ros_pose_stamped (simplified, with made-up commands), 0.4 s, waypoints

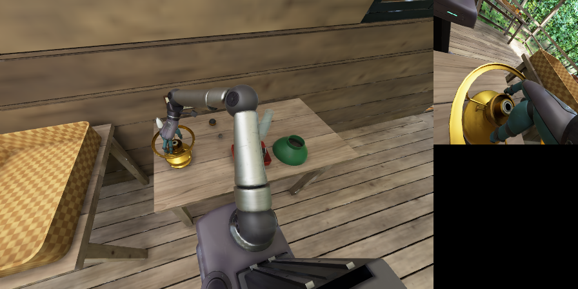R 523 203 135, 0 1 -100, -76 65 0, 90, tips 15 -7 124, 23 96 127, 6 100 125, -10 40 66, -21 39 60. Base. Head -17 52. Camera 15 132 729, 59 -18 -79, -29 -96 0
pose: {position: {x: 0.5226, y: 0.2029, z: 0.1351}, orientation: {x: -0.416, y: 0.910, z: 0.004, w: 0.004}}
gripper: {position: 0.0902}
thumb: {thumb_x: 0.0153, thumb_y: -0.0067, thumb_z: 0.1244}
index: {index_x: 0.0233, index_y: 0.0965, index_z: 0.1270}
middle: {middle_x: 0.0059, middle_y: 0.1004, middle_z: 0.1254}
ring: {ring_x: -0.0098, ring_y: 0.0404, ring_z: 0.0662}
little: {little_x: -0.0214, little_y: 0.0390, little_z: 0.0595}
base: {forward: 0.0000, left: 0.0000, turn_left: 0.000}
head: {pan: -0.296, tilt: 0.906}

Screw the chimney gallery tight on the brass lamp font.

pose: {position: {x: 0.5221, y: 0.2030, z: 0.1307}, orientation: {x: -0.573, y: 0.819, z: 0.001, w: -0.002}}
gripper: {position: 0.0910}
thumb: {thumb_x: 0.0149, thumb_y: -0.0086, thumb_z: 0.1239}
index: {index_x: 0.0236, index_y: 0.1008, index_z: 0.1256}
middle: {middle_x: 0.0058, middle_y: 0.1007, middle_z: 0.1253}
ring: {ring_x: -0.0098, ring_y: 0.0404, ring_z: 0.0663}
little: {little_x: -0.0212, little_y: 0.0393, little_z: 0.0584}
base: {forward: 0.0003, left: 0.0000, turn_left: 0.000}
head: {pan: -0.295, tilt: 0.905}
